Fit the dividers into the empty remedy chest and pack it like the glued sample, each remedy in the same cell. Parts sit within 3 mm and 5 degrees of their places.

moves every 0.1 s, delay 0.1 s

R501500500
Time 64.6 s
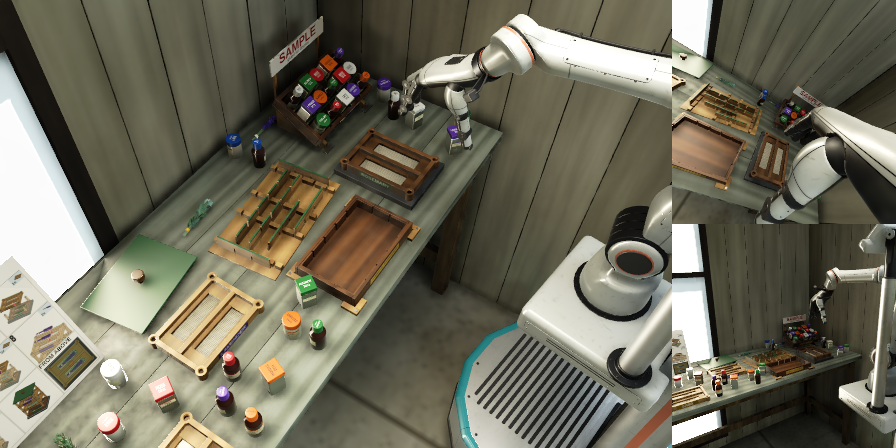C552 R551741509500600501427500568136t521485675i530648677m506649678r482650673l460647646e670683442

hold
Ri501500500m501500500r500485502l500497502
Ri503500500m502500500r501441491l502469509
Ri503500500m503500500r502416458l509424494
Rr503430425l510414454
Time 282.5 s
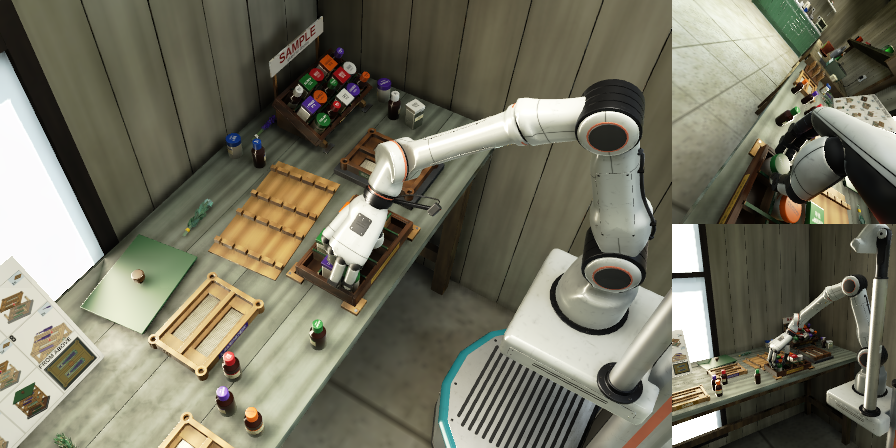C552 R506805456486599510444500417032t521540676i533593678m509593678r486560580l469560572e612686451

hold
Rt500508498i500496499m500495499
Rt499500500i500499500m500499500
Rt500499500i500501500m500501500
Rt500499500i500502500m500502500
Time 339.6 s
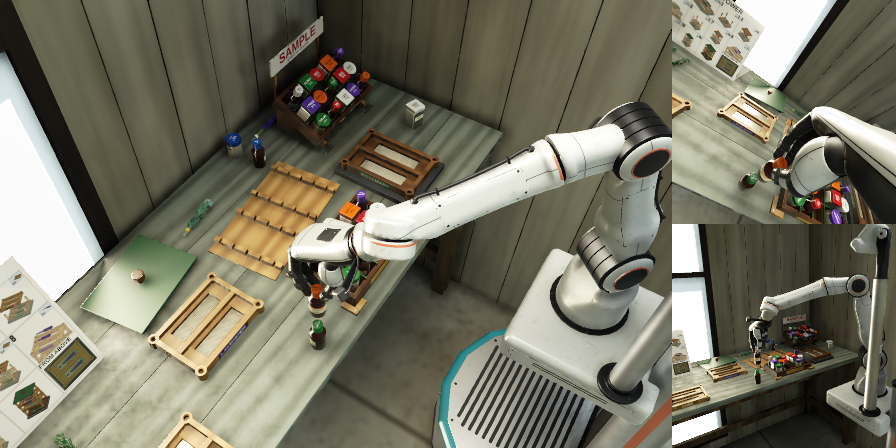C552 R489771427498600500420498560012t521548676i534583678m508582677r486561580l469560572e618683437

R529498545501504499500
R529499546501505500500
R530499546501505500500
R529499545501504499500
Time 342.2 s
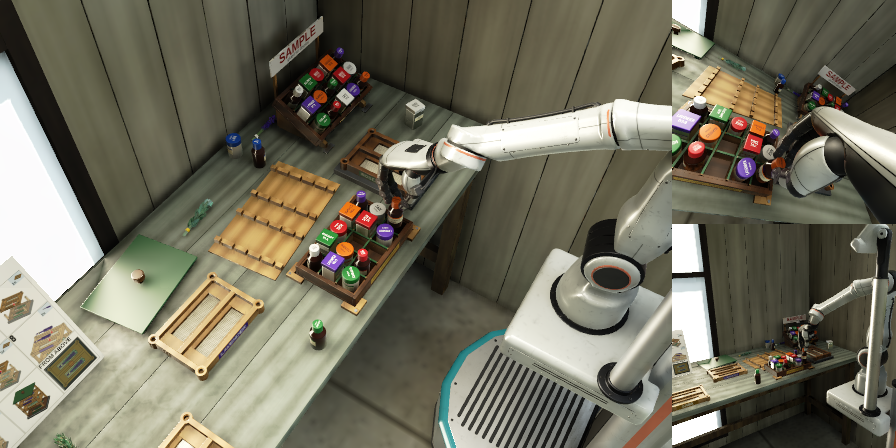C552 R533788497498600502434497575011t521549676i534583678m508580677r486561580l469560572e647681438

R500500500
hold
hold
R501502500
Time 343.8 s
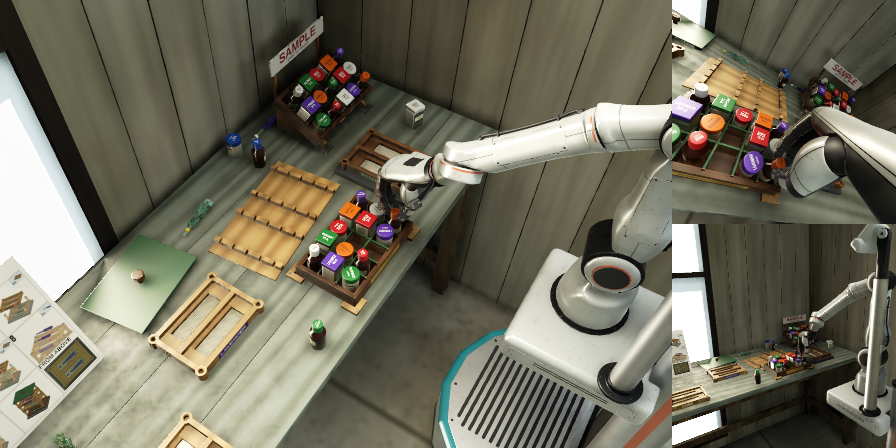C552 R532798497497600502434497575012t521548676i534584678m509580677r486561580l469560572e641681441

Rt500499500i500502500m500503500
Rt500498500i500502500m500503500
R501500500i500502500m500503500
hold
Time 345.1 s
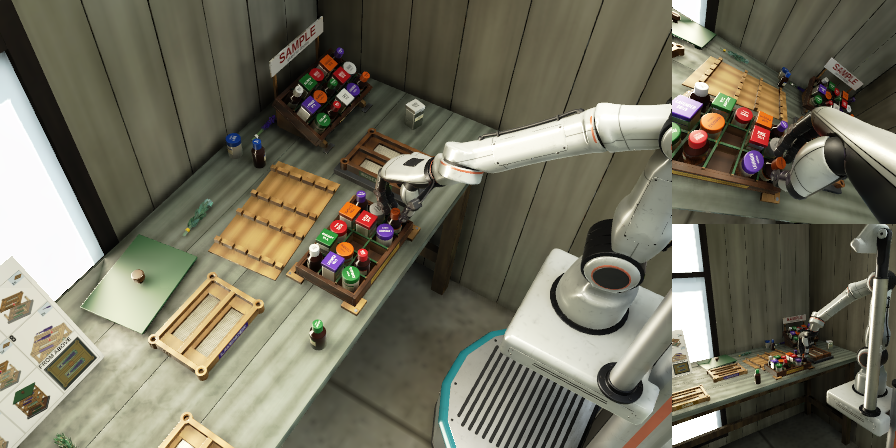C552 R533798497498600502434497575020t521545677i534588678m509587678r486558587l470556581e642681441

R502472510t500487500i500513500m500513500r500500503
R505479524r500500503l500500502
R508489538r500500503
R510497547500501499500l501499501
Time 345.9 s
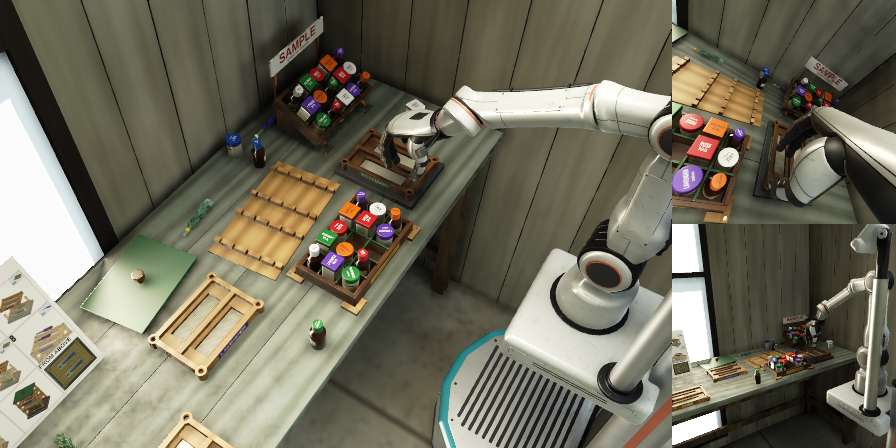C552 R538787524498600500434499575047t521532677i534601678m509601678r486557593l470555584e638681443

R512500555
R512500555
R512500553501501499500
R512500554
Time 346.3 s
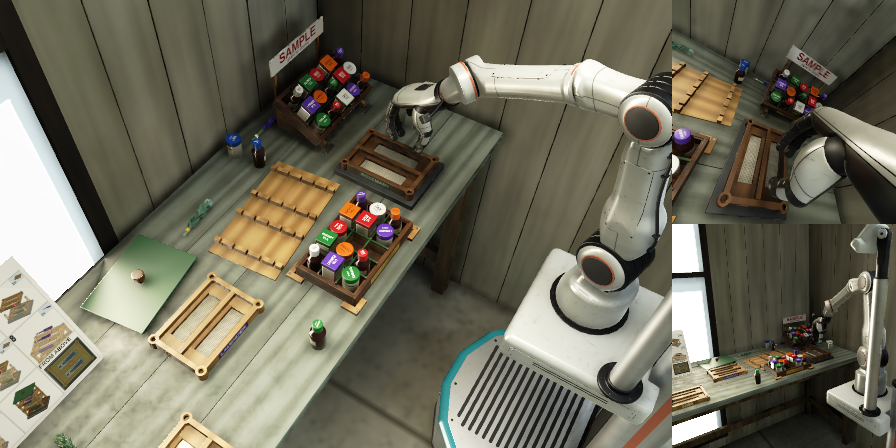C552 R543787548499600500435499576047t521532677i534601678m509601678r486557594l470555584e629682453

R512500553
R512500554502501500500
R511500553502502500500
R511501552
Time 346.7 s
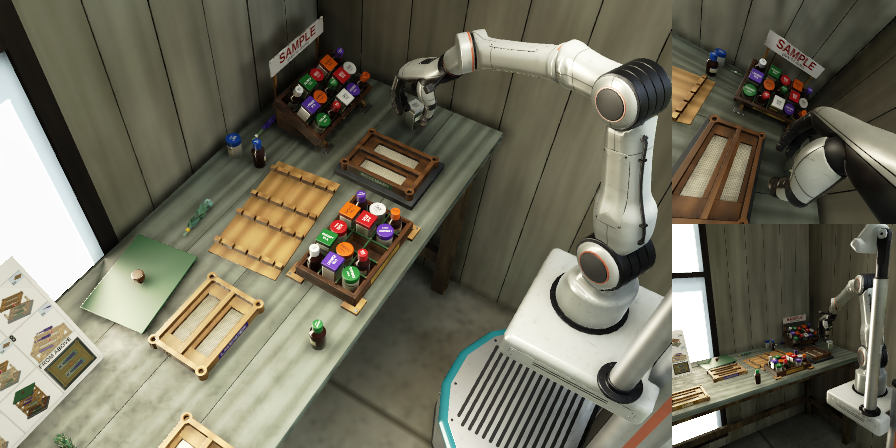C552 R548788572500600499436500577047t521532677i534601678m509601678r486557594l470555584e623686467

R511503549501501500500
R509512538
R506521526
R502521513502501500500
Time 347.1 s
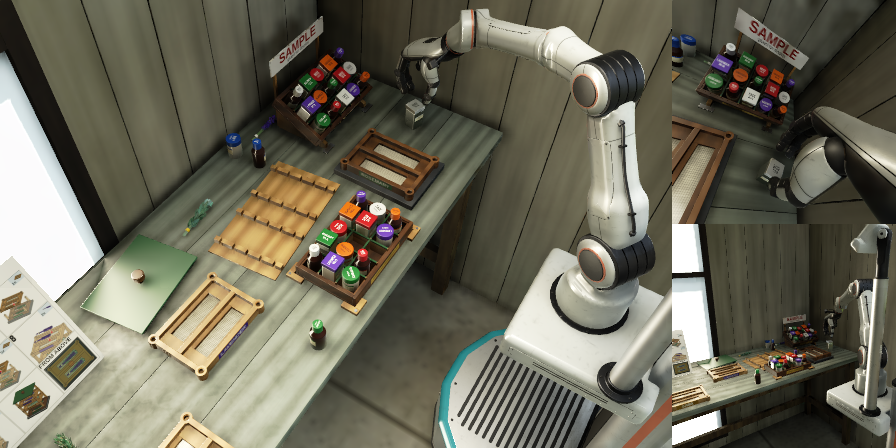C552 R552790593500600499437501578047t521532677i534601678m509601678r486557594l470555584e619693482

R501516504
R500508499
hold
hold
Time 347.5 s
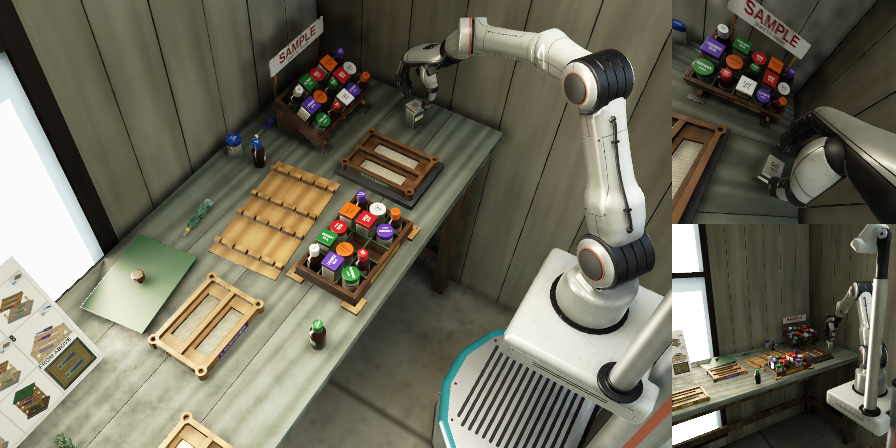C552 R553798597500600500437500578047t521532677i534601678m509601678r486557594l470555584e618696487

hold
hold
hold
R501499498
R501499497
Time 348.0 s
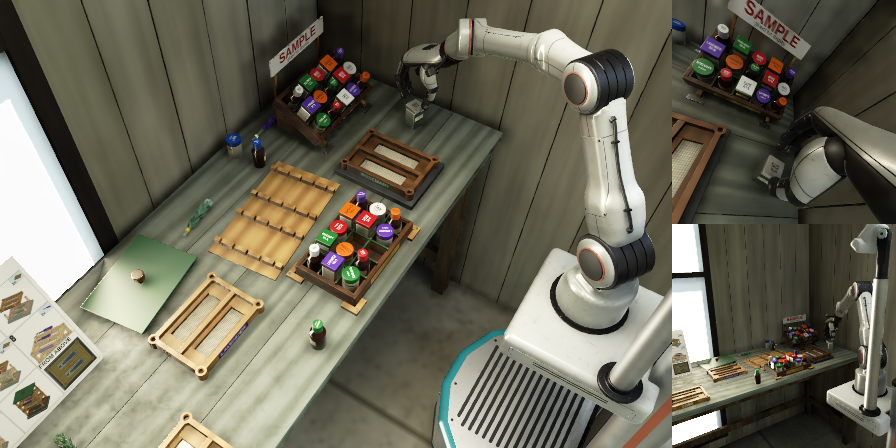C552 R553798597500600500437500578047t521532677i534601678m509601678r486557594l470555584e618696486

hold
hold
hold
R500501499
R500505499
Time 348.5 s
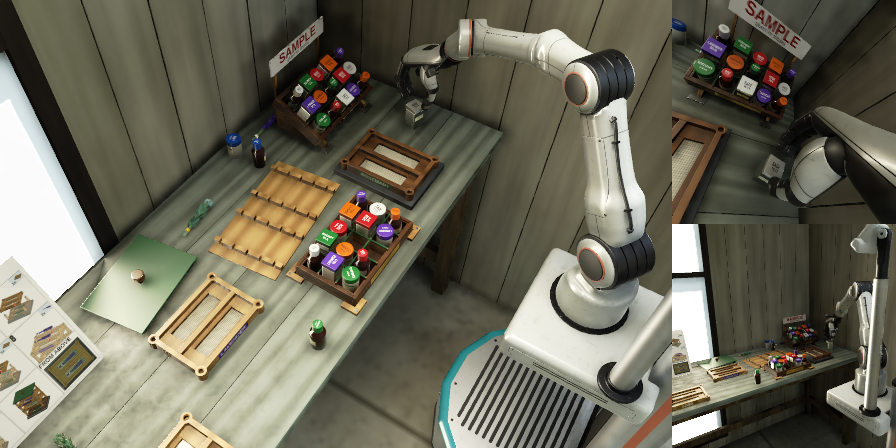C552 R553798597500600501437500578047t521532677i534601678m509601678r486557594l470555584e618695486

R501509499
R501511499
R501510499
R500507499
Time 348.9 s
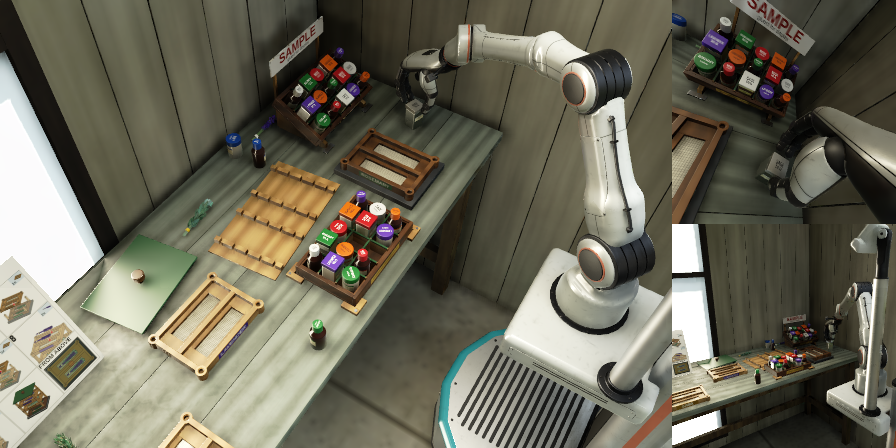C552 R553802596500600500437500578047t521532677i534601678m509601678r486557594l470555584e618696487

hold
hold
Rt500503500i500497500m500497500
R501499499t500505500i500495500m500495500
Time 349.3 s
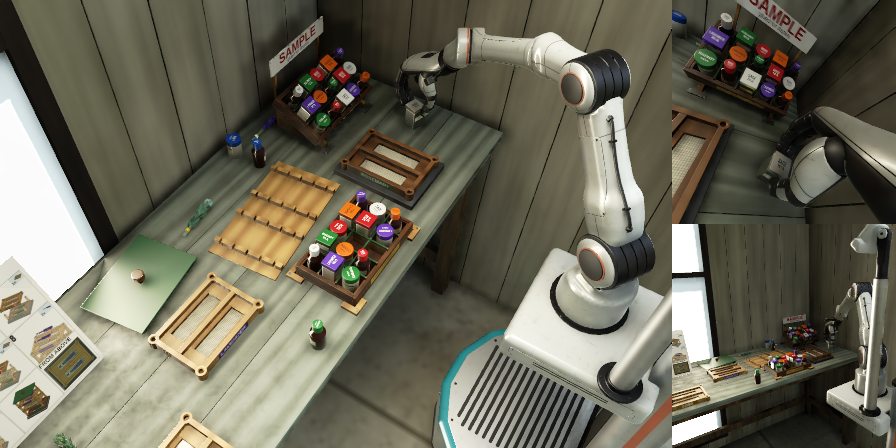C552 R553804596500600500437500578047t521532677i534601678m509601678r486557594l470555584e617697488

Rt500505500i500495500m500495500
Rt500504500i500495500m500495500
Rt501500500i500495500m500499500
Rt500503499i499498499m500499499
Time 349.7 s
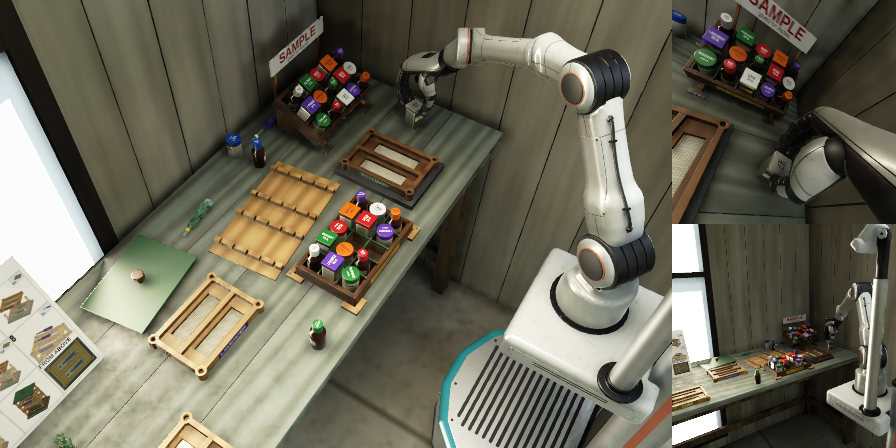C552 R553804596500600500437500578037t521536677i534595678m509595678r486557594l470555584e617697488

Rt501510498i499497499m500496498r500500497l500501498
Rt501517496i499494498m500493497r500500496l501500496
R500498499t501518496i499492498m500492498r500500496l501501496
R500494499i499491498r500500496l501501496
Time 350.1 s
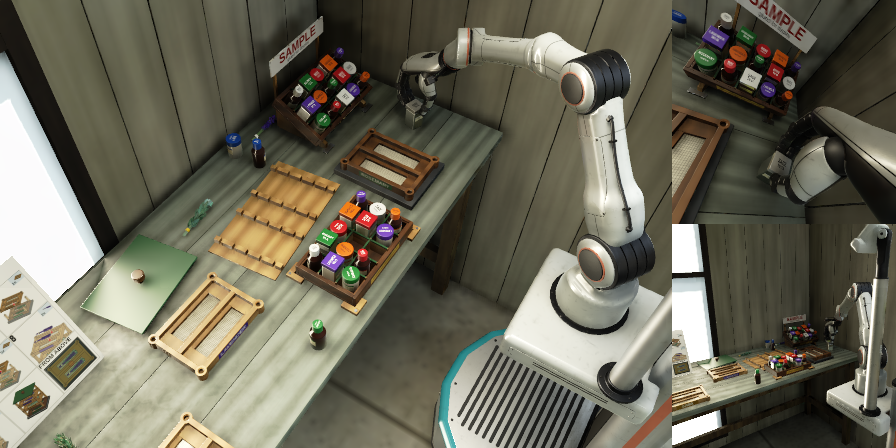C552 R553804596500600500437500578035t521538676i534595678m509595677r486557590l470555581e617697488

R501488499r499500496l501501496
R501480499m499491497r499500496
R501475499r500501496l500501497
R500477499r500501496l500501497
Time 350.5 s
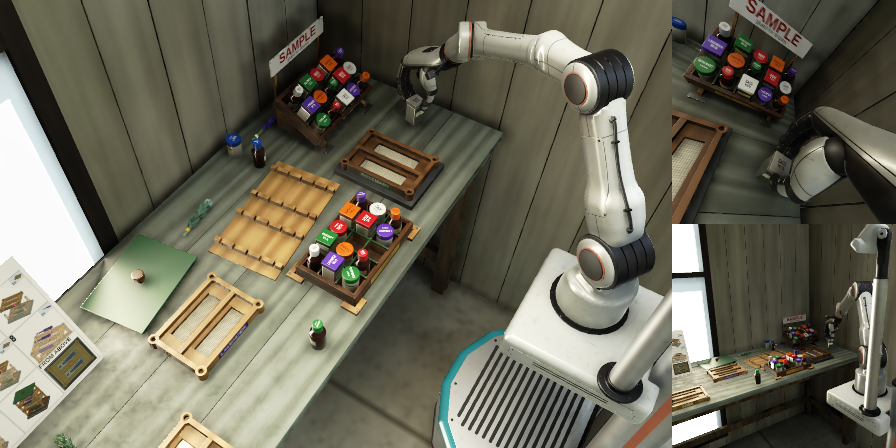C552 R553798596500600501438500578035t521538676i534594678m509595678r486557586l470557577e618695486

R500484499
Rm500492497r499501497l500501497
R501497500
hold
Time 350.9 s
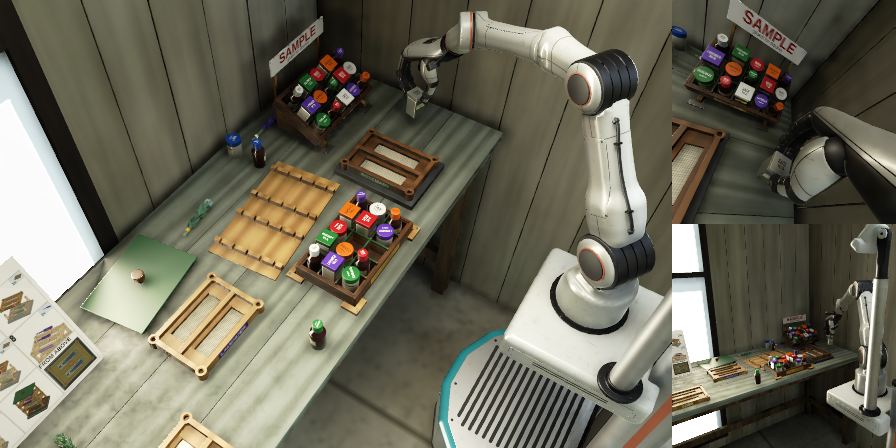C552 R553793596500600500438500578035t521538676i534594678m509594678r486558581l469558573e619694485

Rr500502499l500501499
R501498499
R500493499
R500484498r500502499
R500471495
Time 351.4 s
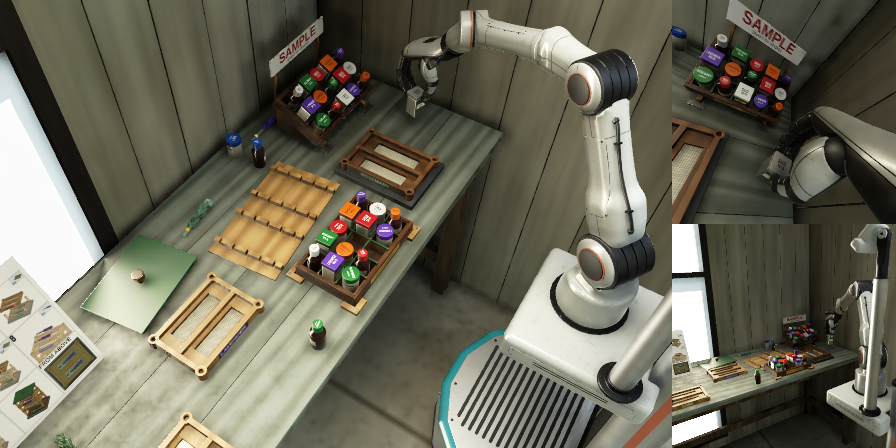C552 R553792597500600500438500578035t521538676i534594678m509594678r486560580l469559572e619694484

R498462489500499500500
R494464476500498500500
R490471464500497500500
R487483454499497500500
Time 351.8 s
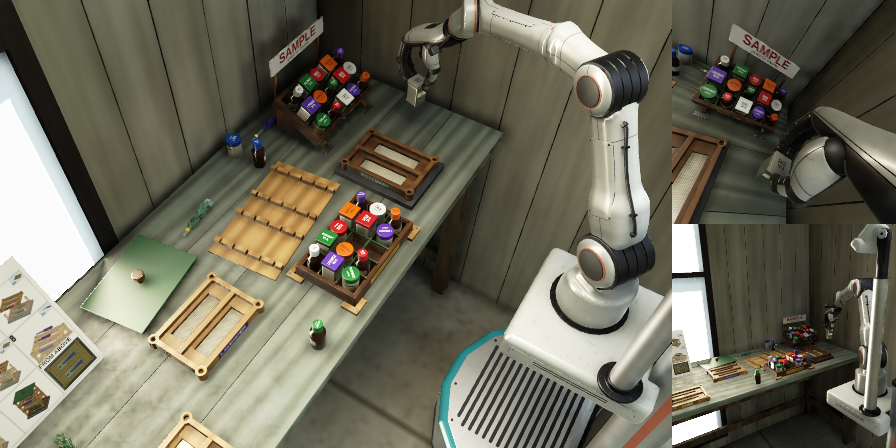C552 R552778591500600501437499577035t521538676i534594678m509594678r486561579l469559572e621690478

R486494449499496500500
R486499446499496500500
R486499445499496500500
R486499447499496500500
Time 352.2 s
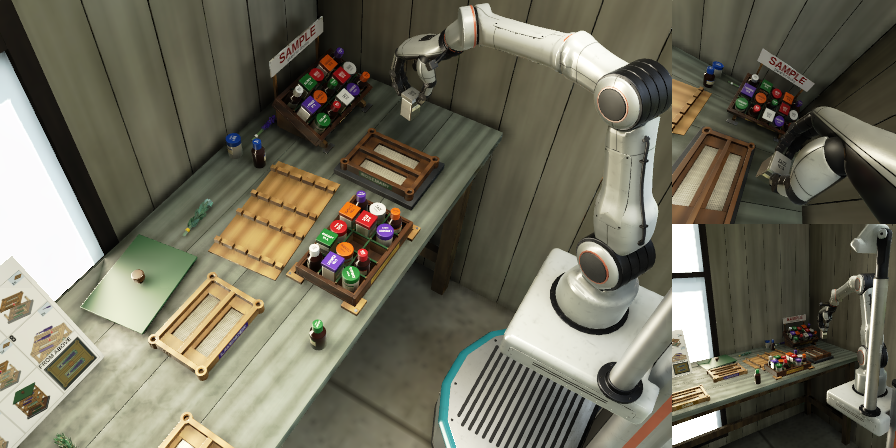C552 R545773570499600501433499574035t521538676i534594678m509594678r486561579l469559572e625684463

R485500446499495500500
R485500446498495500500
R486499446498496500500
R486499447499496500500
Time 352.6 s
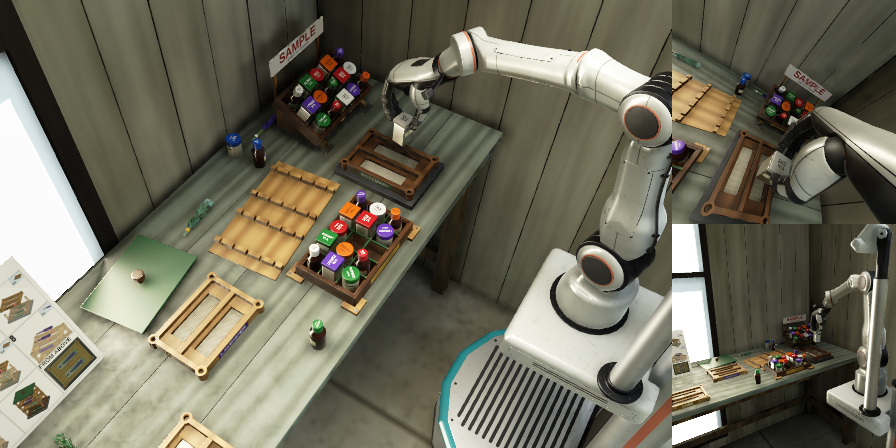C552 R539773547499600501428498569035t521538676i534594678m509594678r486561579l469559572e631682450

R485500446499496500500
R485500448498496500500
R485500447498495500500
R486499447498495500500
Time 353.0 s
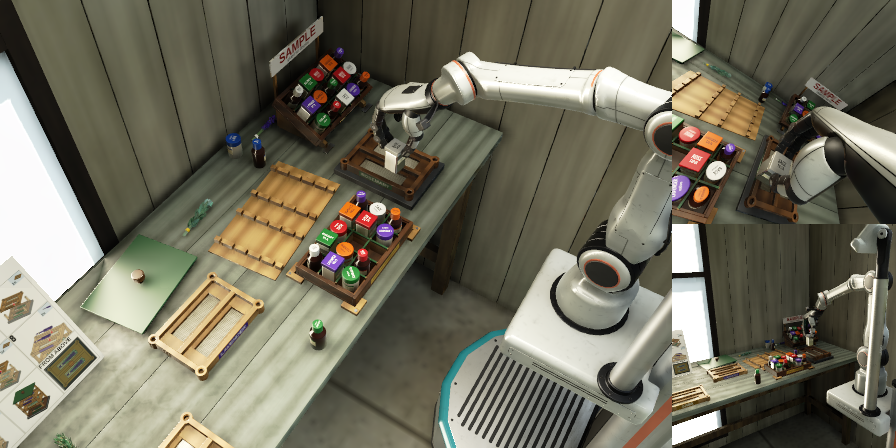C552 R532773523499600502424498565035t521538676i534594678m509594678r486561579l469559572e638681442

R486499447499496500500
R486500447499496500500
R485501447498495500500
R486503450498496501500
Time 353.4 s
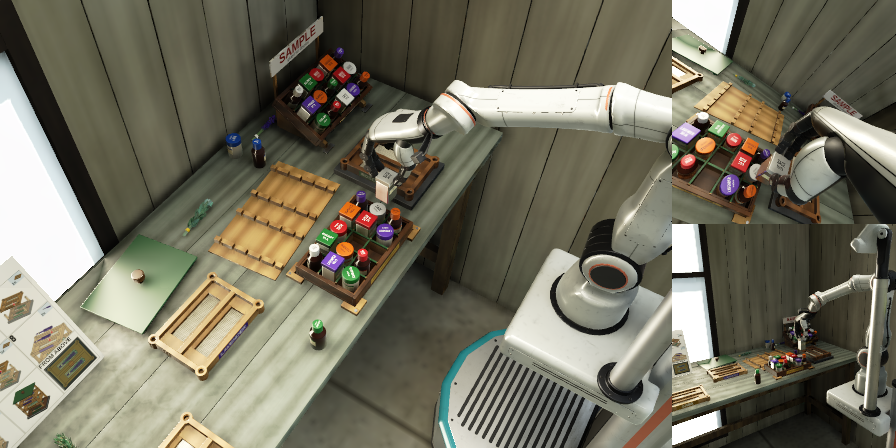C552 R525773500499600502420498560035t521538676i534594678m509594678r486561579l469559572e645681439

R488509455498496501500
R491517466498497500500
R494525476498498500500
R496528486
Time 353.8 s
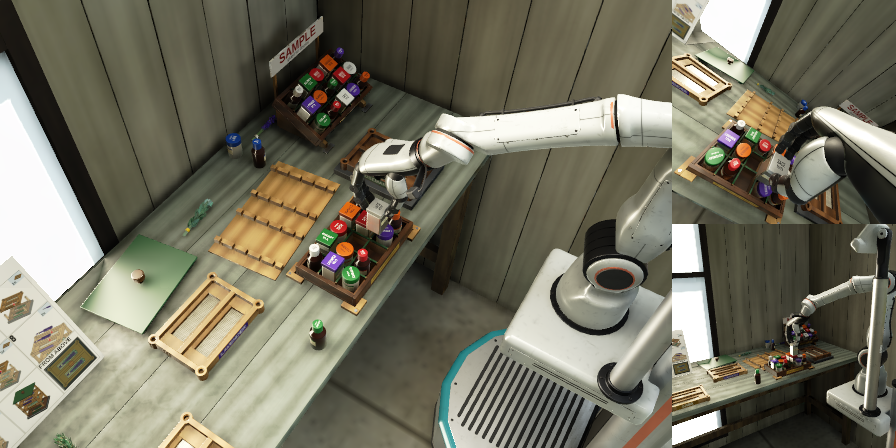C552 R520777481498600501417498556035t521538676i534594678m509594678r486561579l469559572e646681440

R499526494
R500521498
R501515500
R501507501
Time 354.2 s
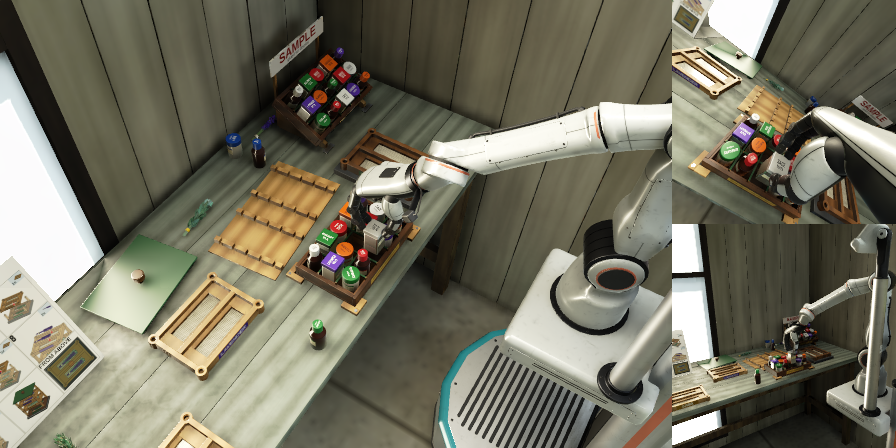C552 R519788476499600500417499555035t521538676i534594678m509594678r486561579l469559572e642681441

R501502501
hold
hold
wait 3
R501499502
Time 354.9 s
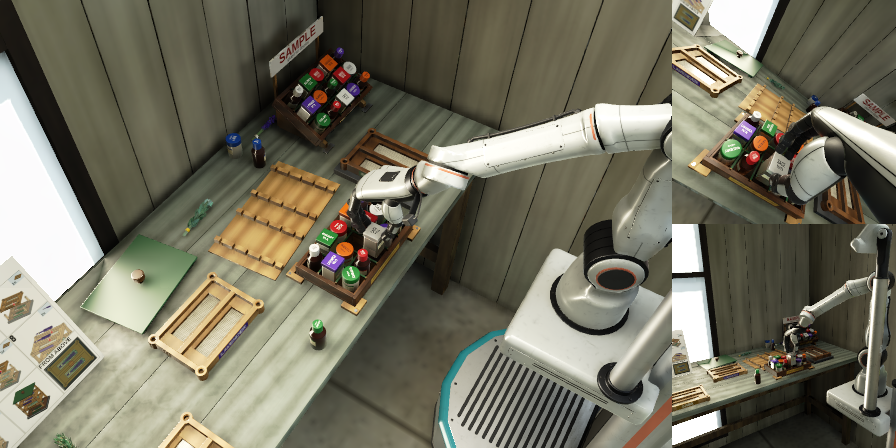C552 R519790476498600500417499555035t521538676i534594678m509594678r486561579l469559572e641681441

hold
hold
hold
R500500500
R500501500499501501500
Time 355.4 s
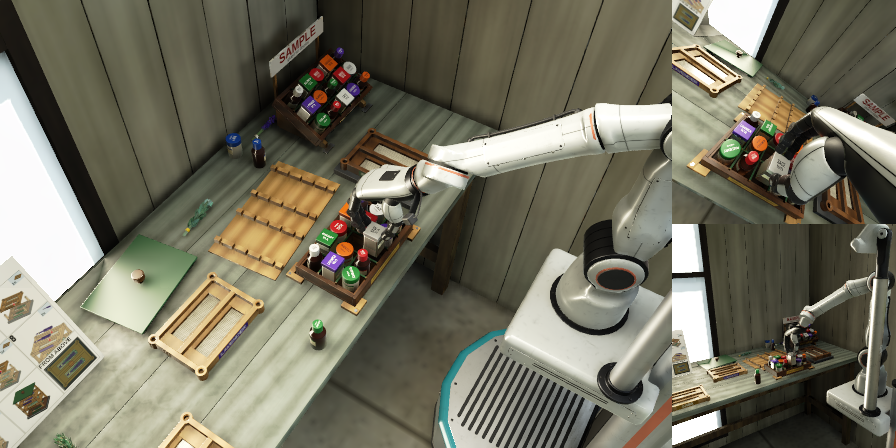C552 R519790477498600499417499555035t521538676i534594678m509594678r486561579l469559572e641681441

R500504500499502501500
R501508500
R501513500
R501516500
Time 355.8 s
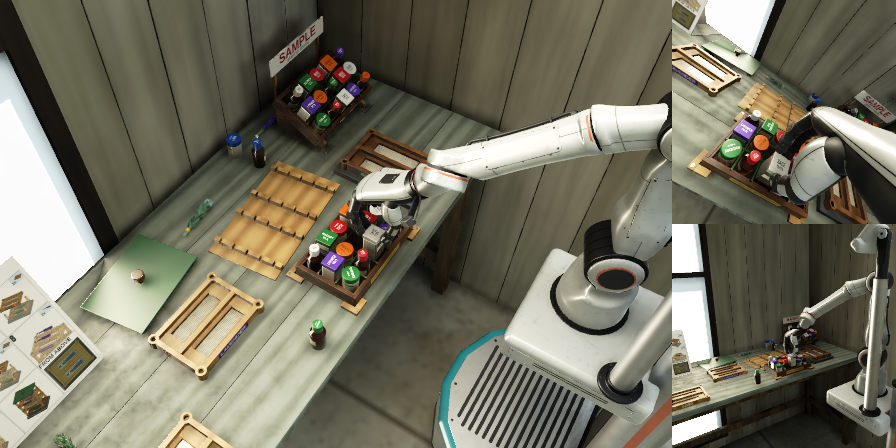C552 R518793477497600499418499557035t521538676i534594678m509594678r486561579l469559572e640681442

R501515500
R501511500
R501508501
R501505501
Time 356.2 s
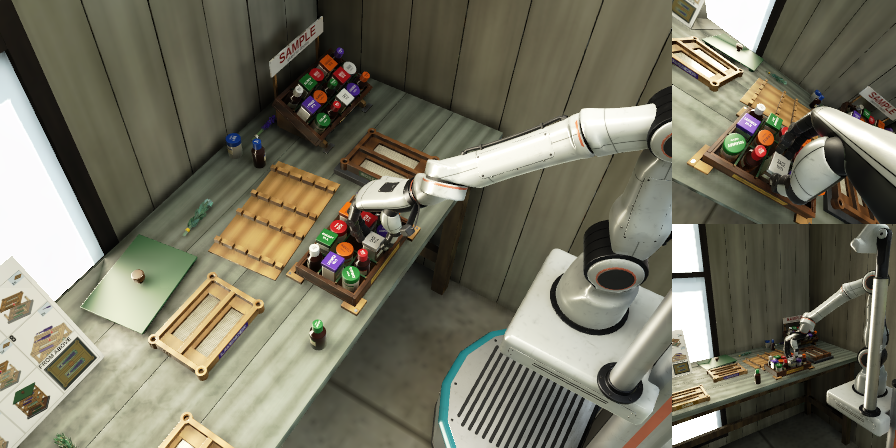C552 R518800477497600499417499556035t521538676i534594678m509594678r486561579l469559572e636681443

hold
R501500500
hold
hold
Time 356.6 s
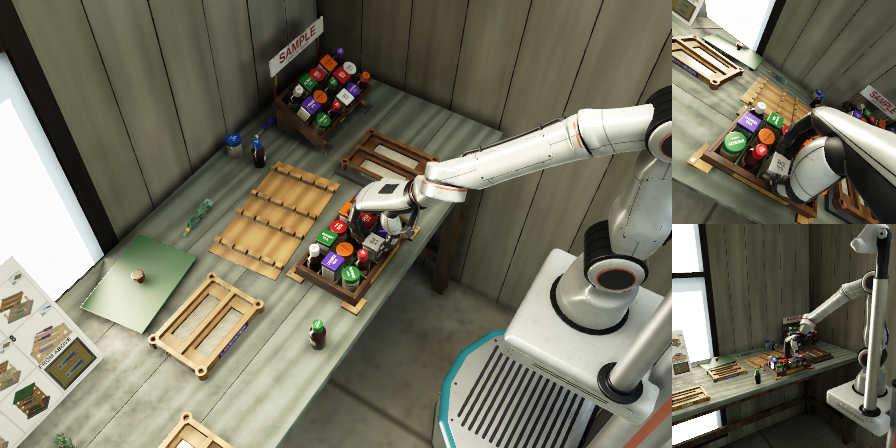C552 R519801477497600499417499556035t521538676i534594678m509594677r486561579l469559572e635681443

Rt501508498i500496499m500496499
Rt500501500i500499500m500499500
Rt500499500i500501500m500501500
Rt500499500i500502500m500502500
Rt500499500i500503500m500503500
Rt500499500
Rt500499500
hold
R500496501
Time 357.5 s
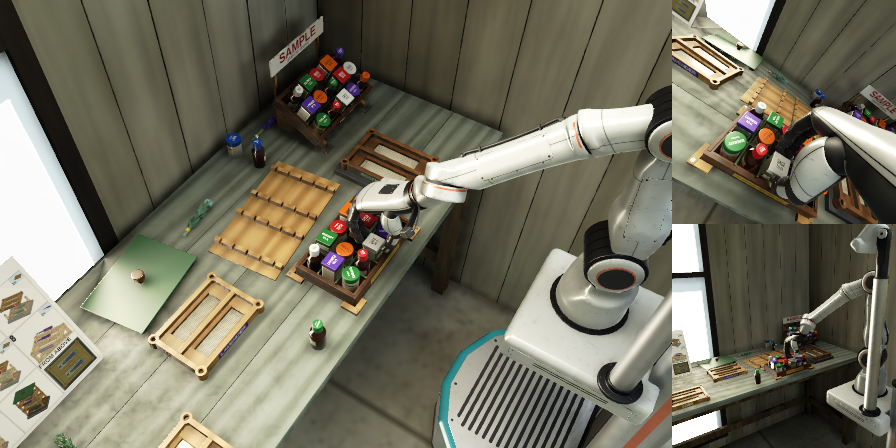C552 R519801477497600499418499557041t521535677i534598678m509598678r486561579l469559572e635681443

R500491501i500501500r500500504l500499502
R500482499t500505500i500495500m500495500r500496514l501496513
R499474496
R494474488500498500500t500505500i500495500m500495500
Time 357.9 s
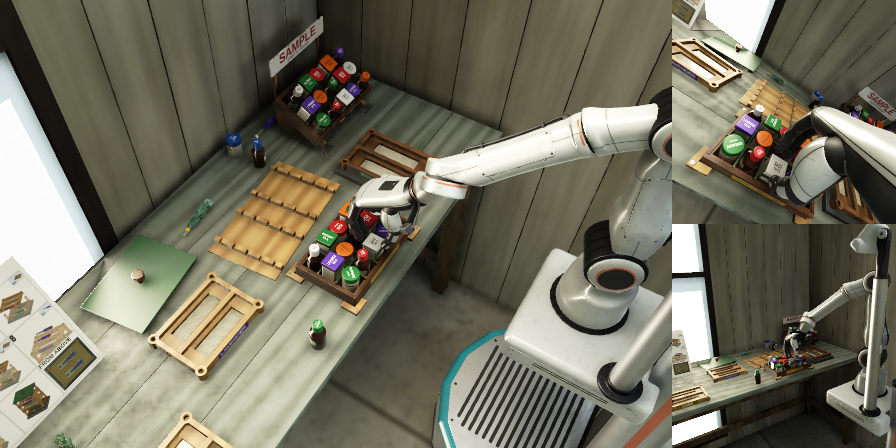C552 R518797477497600499418498557040t521536677i534597678m509597678r486560585l469557576e637681442

R487483477500495499500t500504500i500496500m500496500
R481493466500493499500t501503499i499498499m500498499l501500500
R476498459500491499500t500501500i500498500m500498500
R475500456500491499500t500503500i499498500
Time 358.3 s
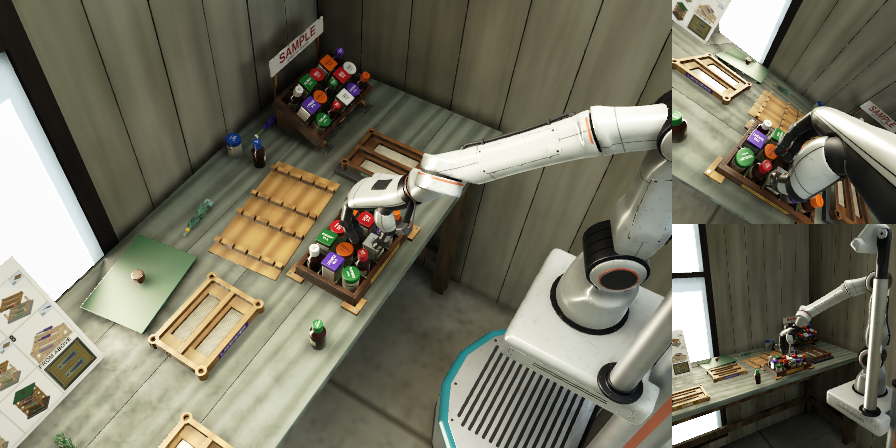C552 R513789467498600499414499551027t521542676i534591678m509591678r486557593l470555585e638681442

R474500455500491500500t501509498i499495499m500496499r500500497l500501497
R474500454500491500500t500501500i500499500m500499500r500500501l500501500
R475500455499491500500i501502500m500501500r500500501l500500501
R475499456499490500500t499495501m500502501
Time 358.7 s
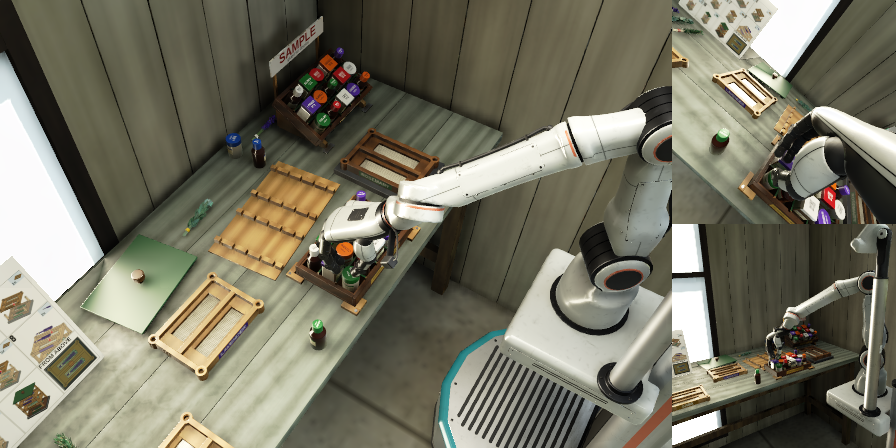C552 R501789447500600501408499539018t522548675i533587677m509588677r486557592l470556583e628681442

R475499456499490501500
R478502461499492501500
R482507468499494501500
R488510479499496501500
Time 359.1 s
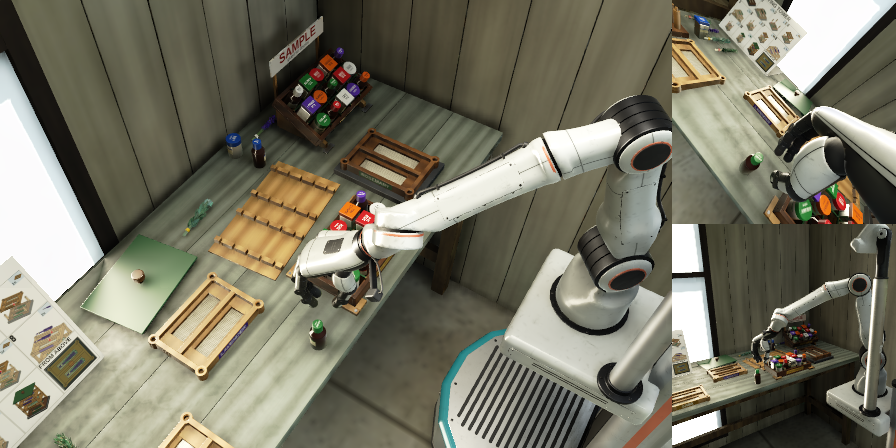C552 R490790428500600501403500526026t521543676i534590678m509590678r486557594l470556585e617684438

R495512490499497501500
R500509498
R501504501
hold
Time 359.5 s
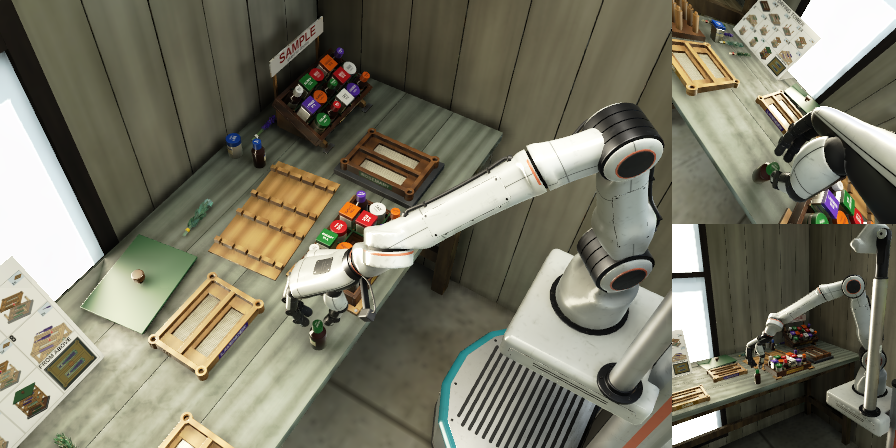C552 R487794422500600501402500521026t521543676i534590678m509590678r486557594l470556585e612685437

hold
hold
R501501501
R501505501
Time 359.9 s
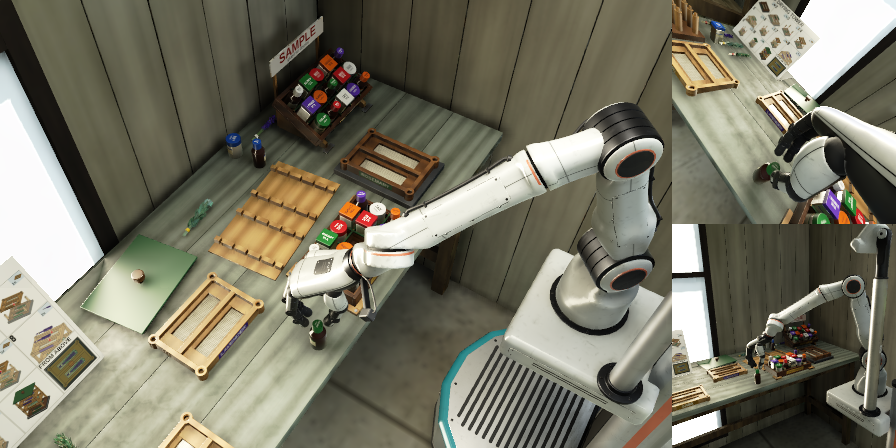C552 R487795422500600500402500522026t521543676i534590678m509590678r486557594l470556585e612685437

R501509500
R502511500
R502509501
R501506501
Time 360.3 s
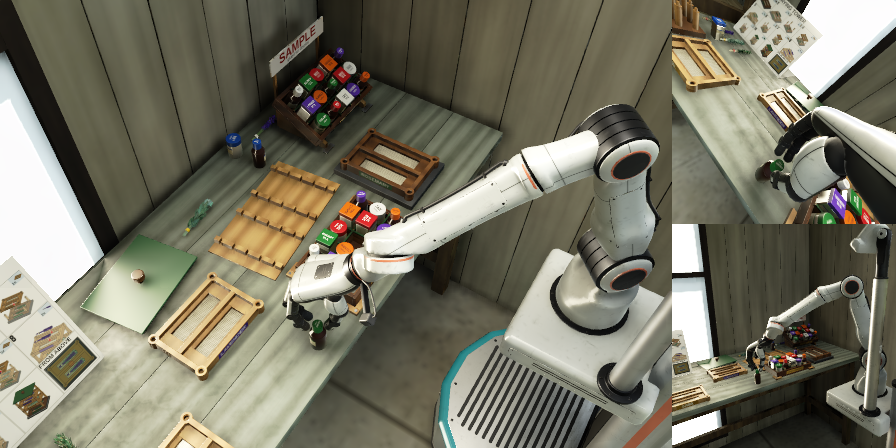C552 R487799422500600501402500522026t521543676i534590678m509590678r486557594l470556585e610686437

hold
hold
hold
Rt500504500i500496500m500495500
hold
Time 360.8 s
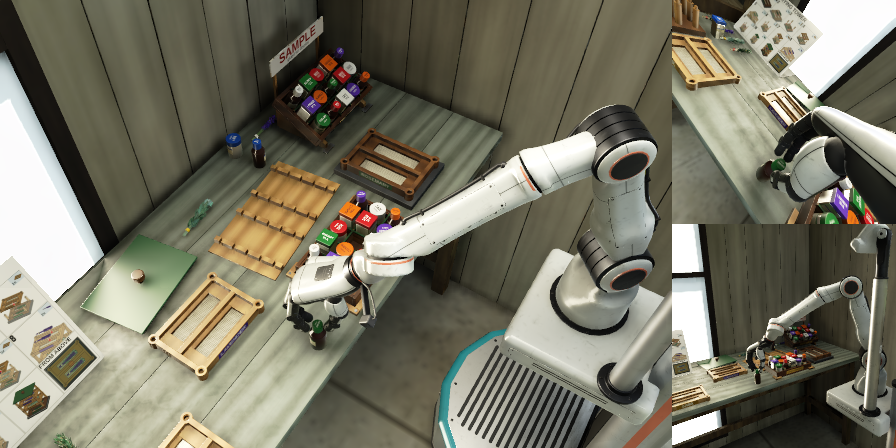C552 R487800422500600500402500522026t521543676i534590678m509590678r486557594l470556585e610686436

Rt500504500i500496500m500495500
Rt500504500i500496500m500495500
Ri500496500m500495500
Rt500498500i500496500m500499500
